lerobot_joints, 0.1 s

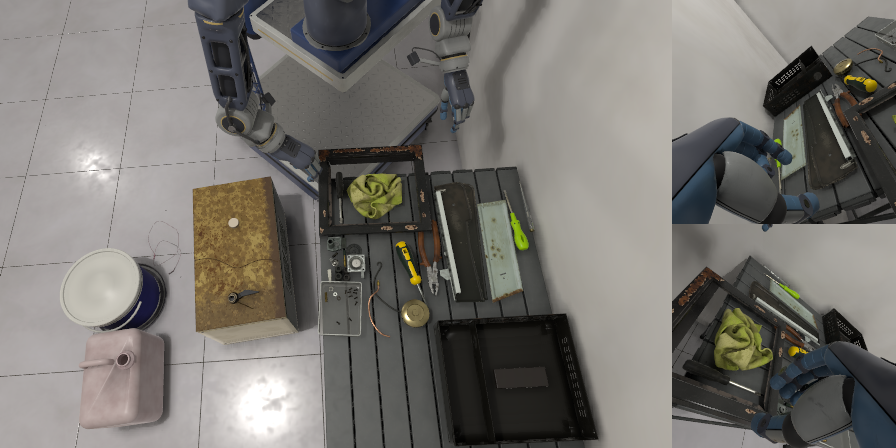R joints 76 42 -3 128 -114 -43 18, 363 -428 655, -1 5 -100, 93 36 1, 27, tips 13 19 105, 18 58 106, 3 59 105, -10 59 102. L joints -24 47 10 143 0 -59 2, 536 -115 652, 12 -24 -96, -87 44 -21, 22, tips 13 -15 104, 13 -63 105, 5 -37 62, -9 -34 55. Torso joints 367. Camera 793 -726 1507, -30 26 -92, 74 67 -5
{"right_j1.pos": 76.3, "right_j2.pos": 42.1, "right_j3.pos": -2.9, "right_j4.pos": 128.2, "right_j5.pos": -113.7, "right_j6.pos": -42.8, "right_j7.pos": 18.1, "right_grip.pos": 33, "right_thumb_x.pos": 12.6, "right_thumb_y.pos": 19.1, "right_thumb_z.pos": 104.7, "right_index_x.pos": 17.6, "right_index_y.pos": 57.6, "right_index_z.pos": 105.8, "right_middle_x.pos": 3.4, "right_middle_y.pos": 59.2, "right_middle_z.pos": 105.5, "right_ring_x.pos": -10.5, "right_ring_y.pos": 59.2, "right_ring_z.pos": 102.4, "left_j1.pos": -23.7, "left_j2.pos": 46.7, "left_j3.pos": 10.0, "left_j4.pos": 143.2, "left_j5.pos": 0.5, "left_j6.pos": -59.3, "left_j7.pos": 2.3, "left_grip.pos": 27, "left_thumb_x.pos": 12.9, "left_thumb_y.pos": -15.4, "left_thumb_z.pos": 104.2, "left_index_x.pos": 13.1, "left_index_y.pos": -62.6, "left_index_z.pos": 104.9, "left_middle_x.pos": 5.3, "left_middle_y.pos": -36.5, "left_middle_z.pos": 62.1, "left_ring_x.pos": -8.7, "left_ring_y.pos": -34.2, "left_ring_z.pos": 55.2, "t1.pos": 367.2}

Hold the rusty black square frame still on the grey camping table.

{"right_j1.pos": 74.7, "right_j2.pos": 46.2, "right_j3.pos": -1.7, "right_j4.pos": 127.5, "right_j5.pos": -115.3, "right_j6.pos": -42.2, "right_j7.pos": 14.3, "right_grip.pos": 20, "right_thumb_x.pos": 13.6, "right_thumb_y.pos": 29.1, "right_thumb_z.pos": 102.7, "right_index_x.pos": 17.6, "right_index_y.pos": 51.6, "right_index_z.pos": 103.8, "right_middle_x.pos": 3.4, "right_middle_y.pos": 55.2, "right_middle_z.pos": 104.5, "right_ring_x.pos": -10.5, "right_ring_y.pos": 58.1, "right_ring_z.pos": 102.4, "left_j1.pos": -24.3, "left_j2.pos": 54.6, "left_j3.pos": 10.0, "left_j4.pos": 143.2, "left_j5.pos": -7.4, "left_j6.pos": -70.2, "left_j7.pos": 0.0, "left_grip.pos": 32, "left_thumb_x.pos": 12.3, "left_thumb_y.pos": -12.0, "left_thumb_z.pos": 104.4, "left_index_x.pos": 12.6, "left_index_y.pos": -65.6, "left_index_z.pos": 105.0, "left_middle_x.pos": 5.4, "left_middle_y.pos": -36.6, "left_middle_z.pos": 62.6, "left_ring_x.pos": -8.7, "left_ring_y.pos": -34.2, "left_ring_z.pos": 55.6, "t1.pos": 367.2}
